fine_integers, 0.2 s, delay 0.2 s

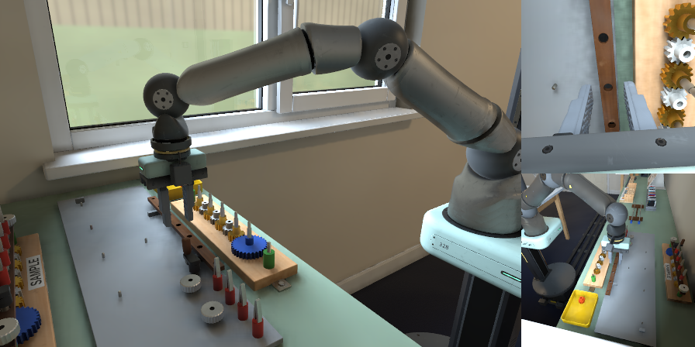R 659 -261 844, 0 0 -100, -100 -1 0, 32. Camera 863 333 1143, -52 -79 -33, -84 55 0
65881,-26097,84435,22290,-22098,-55,3205

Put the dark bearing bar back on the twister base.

65880,-26116,82440,22299,-22096,-17,3263
